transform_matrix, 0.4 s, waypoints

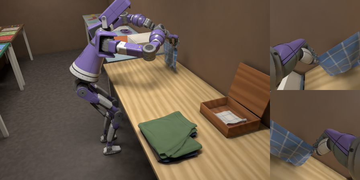R 637 -141 255, 25 2 -97, 97 5 25, 0, tips 14 43 123, 21 50 125, 5 48 126, -12 47 122. L 635 81 254, 25 0 -97, -97 -1 -25, 0, tips 15 -41 125, 22 -50 126, 8 -49 126, -13 -47 122. Base. Camera -161 -1705 820, 23 84 -49, 95 -29 -5
right matrix: -0.055 0.967 0.250 0.637 0.999 0.052 0.017 -0.141 0.003 0.251 -0.968 0.255; gripper: 0.000; thumb: 0.014 0.043 0.123; index: 0.021 0.050 0.125; middle: 0.005 0.048 0.126; ring: -0.012 0.047 0.122
left matrix: 0.007 -0.969 0.248 0.635 -1.000 -0.008 -0.003 0.081 0.005 -0.248 -0.969 0.254; gripper: 0.000; thumb: 0.015 -0.041 0.125; index: 0.022 -0.050 0.126; middle: 0.008 -0.049 0.126; ring: -0.013 -0.047 0.122
base: 0.000 0.000 0.000

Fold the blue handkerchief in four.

right matrix: -0.054 0.975 0.214 0.590 0.999 0.053 0.013 -0.142 0.002 0.214 -0.977 0.229; thumb: 0.019 0.073 0.108; index: 0.019 0.030 0.115; middle: 0.005 0.038 0.120
left matrix: 0.007 -0.977 0.212 0.588 -1.000 -0.007 0.002 0.081 0.000 -0.212 -0.977 0.228; thumb: 0.019 -0.076 0.107; index: 0.019 -0.030 0.116; middle: 0.005 -0.040 0.120
